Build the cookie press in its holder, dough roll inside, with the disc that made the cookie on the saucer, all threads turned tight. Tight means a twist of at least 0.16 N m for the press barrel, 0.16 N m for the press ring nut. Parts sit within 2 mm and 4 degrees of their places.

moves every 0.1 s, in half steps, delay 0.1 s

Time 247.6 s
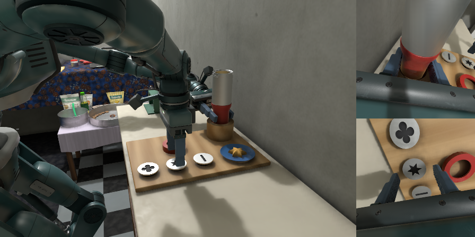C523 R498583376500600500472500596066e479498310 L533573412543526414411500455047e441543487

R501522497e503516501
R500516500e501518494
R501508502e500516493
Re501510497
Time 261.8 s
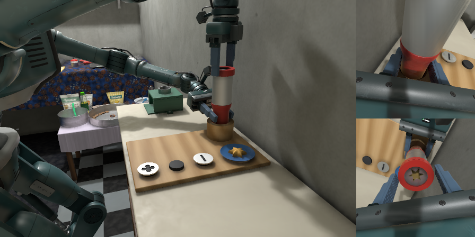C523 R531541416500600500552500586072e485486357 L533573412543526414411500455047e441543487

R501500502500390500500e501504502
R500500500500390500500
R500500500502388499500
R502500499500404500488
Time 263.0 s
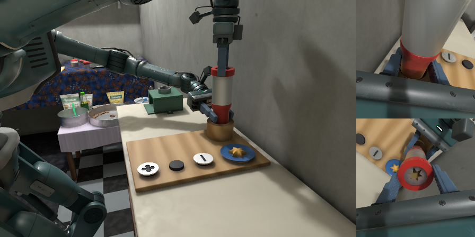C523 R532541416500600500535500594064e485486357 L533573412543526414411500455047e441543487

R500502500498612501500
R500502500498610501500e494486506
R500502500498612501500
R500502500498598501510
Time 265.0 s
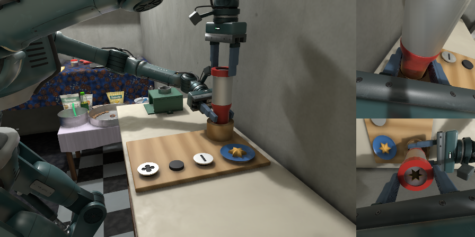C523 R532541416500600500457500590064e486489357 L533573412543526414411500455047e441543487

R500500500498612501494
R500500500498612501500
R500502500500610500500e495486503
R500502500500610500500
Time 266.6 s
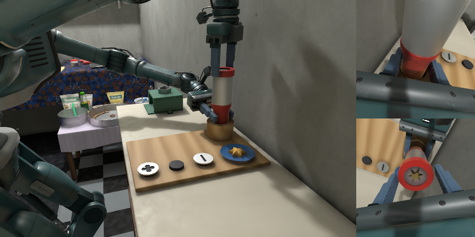C523 R531541416500600500551500586072e485487357 L533573412543526414411500455047e441543487

R500500500500388500500e502504499
R500500500500390500500
R501500502500388500500
R502500499500396500500
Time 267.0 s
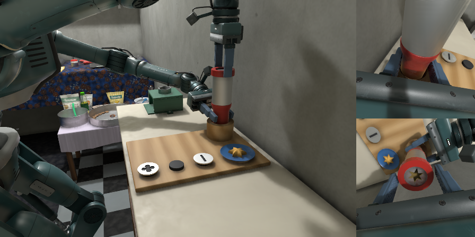C523 R532541416500600500475500597072e486488357 L533573412543526414411500455047e441543487

R502500499500434500500
hold
R500502500500496500500
hold
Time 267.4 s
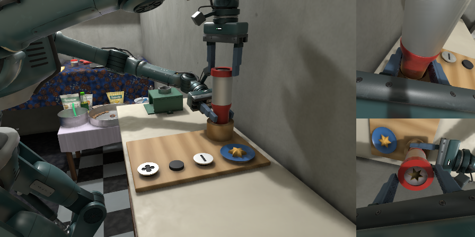C523 R532541416500600500431500573072e486490356 L533573412543526414411500455047e441543487

R500500500500508500488
R500500500500546500500
R500500500500586500500
R500500500500606500500e495486503
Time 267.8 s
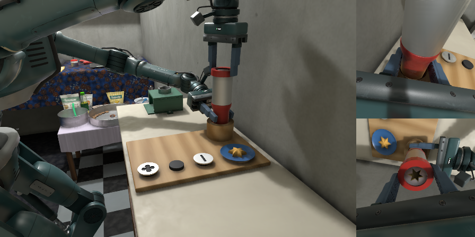C523 R532541416500600500441500581064e486490356 L533573412543526414411500455047e441543487

R500502500500610500500
R500502500498610501494
R500502500498612501500
R500502500500612500500
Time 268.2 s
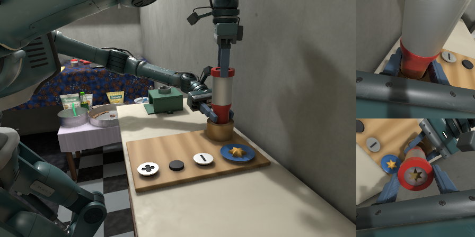C523 R532541416500600500515500599064e485487357 L533573412543526414411500455047e441543487

R500502500498612501500
R502502499498612501500e494488506
R500502500498610501500
R499502498498610501500
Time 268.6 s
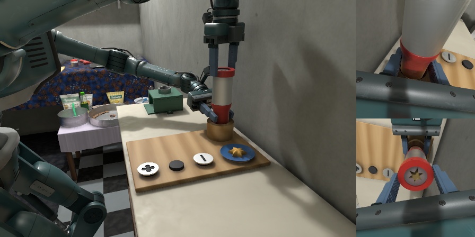C523 R532541416500600500582500557064e485486358 L533573412543526414411500455047e441543487

R500502500498596501510
R500502500498522501508
R499502498498440501500e501502502
R500500500500398500500
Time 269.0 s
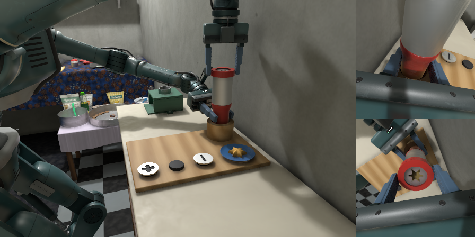C523 R532542416500600500600500506073e484484358 L533573412543526414411500455047e441543487

R500498500500390500500
R500500500501390502500
R500500500501388502500
R502500499500388500500
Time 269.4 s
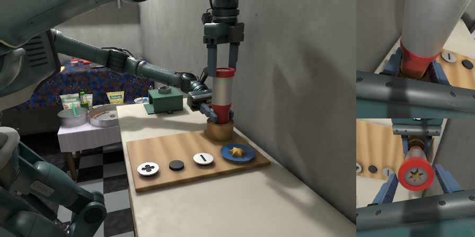C523 R531542416500600500568500573072e485486357 L533573412543526414411500455047e441543487

R500500500502388499500e502502499
R500500500500390500500
R502500499500388500500
R501500502501388502500
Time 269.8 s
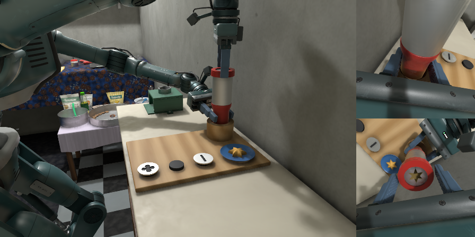C523 R531542416500600500494500600072e485488357 L533573412543526414411500455047e441543487

R500502500501406502488
R500500500500480500500
R500502500499558498500
R500502500499602498500
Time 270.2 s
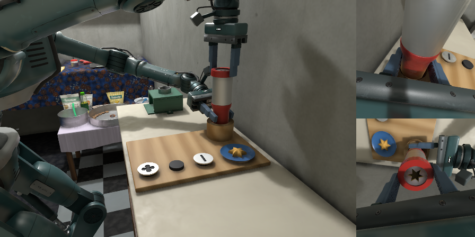C523 R532542416500600500443500582064e486490357 L533573412543526414411500455047e441543487

R500502500500612500500e496486501
R502502499498610501494
R500502500498612501500
R500502500498610501500
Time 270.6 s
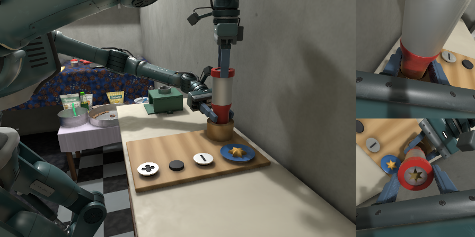C523 R532542416500600501515499599064e485487357 L533573412543526414411500455047e441543487

R500502500498612501500
R500502500498612501500
R499502498498612501500e494486506
R499502498498610501500
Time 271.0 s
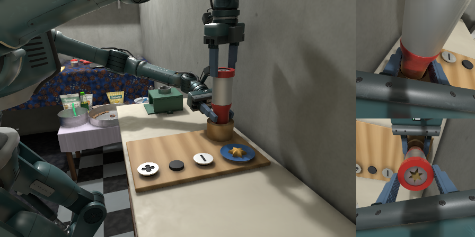C523 R532542416501600501582499558064e485486357 L533573412543526414411500455047e441543487

R500502500497596502510
R500502500497522502508
R500500500500440500500
R499500498501398502500
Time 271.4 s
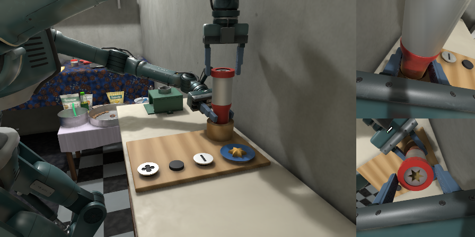C523 R532542416500600500600500506072e484484358 L533573412543526414411500455047e441543487

R500500500501390502500e503506501
R501500502500390500500
R501498502502388499500
R500500500500390500500
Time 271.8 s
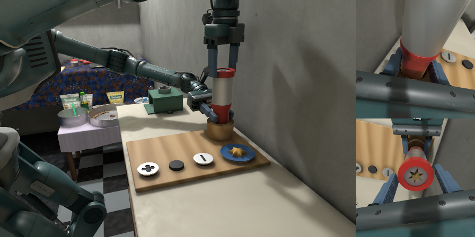C523 R532542416500600500568500573072e485486358 L533573412543526414411500455047e441543487

R502500499500388500500
R502500499500390500500
R502502499501390502500
R500500500501388502500e500502500
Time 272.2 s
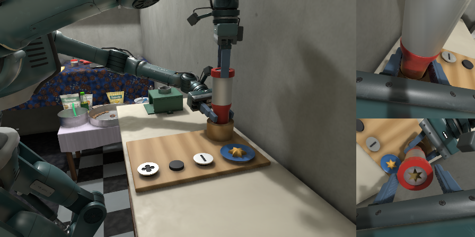C523 R532542416500600500494500600072e486489357 L533573412543526414411500455047e441543487

R500500500500404500488
R498500501500478500500
R500502500500560500500
R500502500500604500500
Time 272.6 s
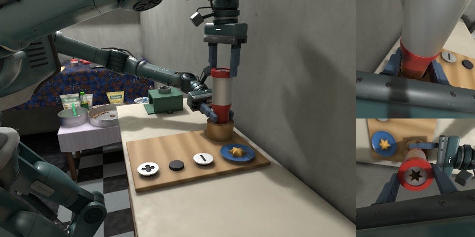C523 R532542416500600500442500581064e486489357 L533573412543526414411500455047e441543487

R500502500500612500500
R500502500500610500494
R500502500498610501500
R500502500498612501500
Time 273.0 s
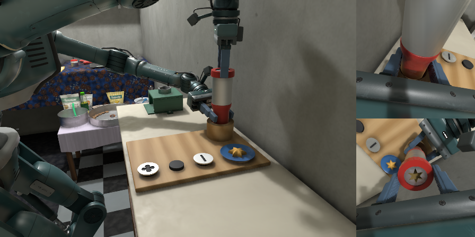C523 R532542416500600500515500599064e485488357 L533573412543526414411500455047e441543487

R500502500497612499500e494486506
R500502500497612499500
R500502500498612501500
R500502500498614501500
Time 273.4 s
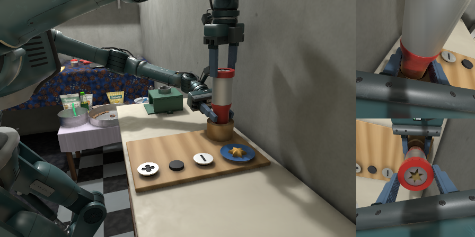C523 R532542416501600500581499559065e485485357 L533573412542526413410500456047e441543487

R502502499498608501500
R502500499500572500493
hold
R500500500500508500504
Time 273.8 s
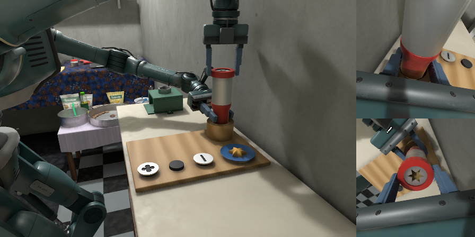C523 R532542416500600500600500496065e484484358 L533573412542526413410500457047e441543486

R500500500
hold
hold
R500500500500504500520 L503500501500498500525
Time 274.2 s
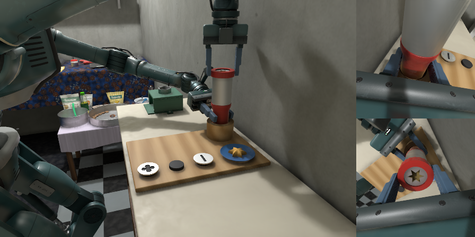C523 R532542416500600500600500493064e484484358 L533573412542526413410500456047e441543487

hold
R500500500
hold
hold
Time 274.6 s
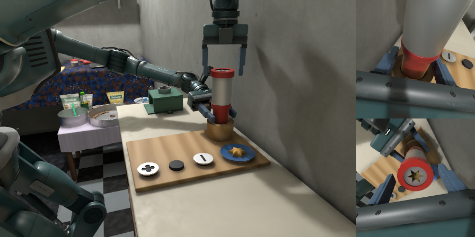C523 R532542416500600500600500492084e484484358 L533573412543526413410500456069e441543487

hold
R499488498e495490503 L496498508
R495466496e490478499 L488492522
R483446485 L479482538
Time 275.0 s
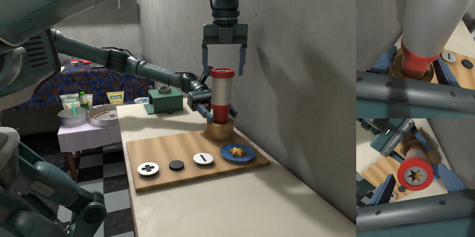C523 R532542416500600500600500492084e484483358 L533573413543526413410500456072e441543487

R463438467 L473472549
R446448452 L471466553
R435464442 L471460553
R438480443 L475460545
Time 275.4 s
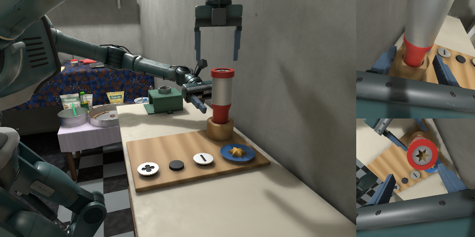C523 R525530410501600500600499492084e481475349 L528568423543526414410500455072e436540498

R446490452 L480462535
R463496467 L488474522
R483500485 L495488511
R495502496498500501500
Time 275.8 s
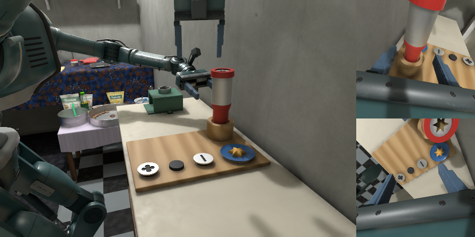C523 R513527401501600501600499492084e477471335 L524561430543526414410500455072e431536506

hold
hold
hold
hold
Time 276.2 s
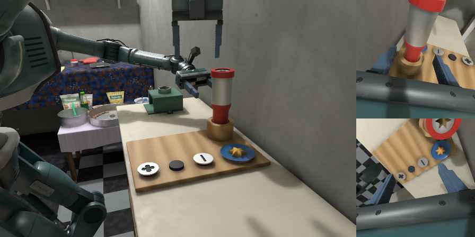C523 R513527400500600500600500492084e477471334 L524560431543526413410500456072e431536506

hold
hold
hold
hold
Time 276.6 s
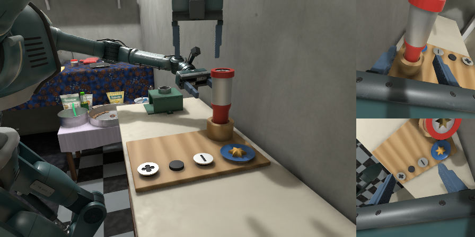C523 R513527400500600500600500492084e477471334 L524560431543526413410500456072e431536506

hold
hold
hold
hold
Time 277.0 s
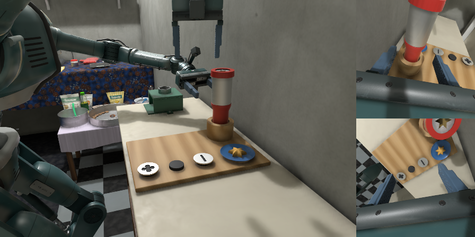C523 R513527400500600500600500492084e477471334 L524561431543526413410500456072e431536506

done
